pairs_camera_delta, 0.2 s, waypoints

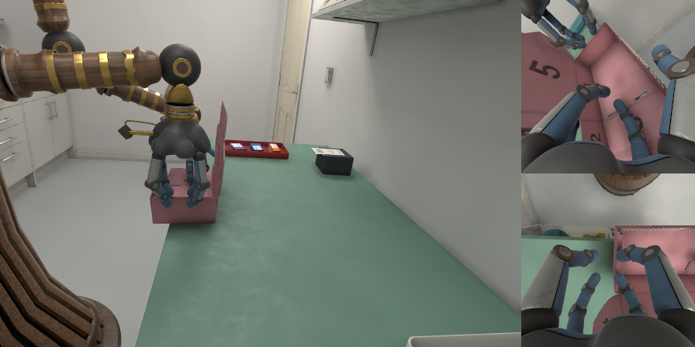R -186 49 716, -10 92 38, 58 -26 78, 49, tips 0 -35 179, 35 -1 178, -1 33 178, -35 0 179. L -215 -8 943, 15 73 -67, -98 0 -22, 172, tips 0 107 178, 8 0 178, 11 -85 180, -30 -2 178. Base. Camera 1266, 9 -93 -36

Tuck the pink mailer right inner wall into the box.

R: position x=+2 y=-12 z=-2 rotation rx=-1.3 ry=+0.1 rz=-0.1 grip=+3 thumb thumb_x=+0 thumb_y=+0 thumb_z=+0 index index_x=+1 index_y=+3 index_z=+2 middle middle_x=+2 middle_y=+4 middle_z=+3 ring ring_x=+0 ring_y=+1 ring_z=+0 | L: position x=-1 y=+7 z=+1 rotation rx=-2.9 ry=-0.1 rz=+0.0 grip=-20 thumb thumb_x=+0 thumb_y=-1 thumb_z=+0 index index_x=-1 index_y=+0 index_z=-1 middle middle_x=+2 middle_y=+9 middle_z=+0 ring ring_x=-13 ring_y=+13 ring_z=+1 | base forward=+0 left=+0 turn_left=+0.0
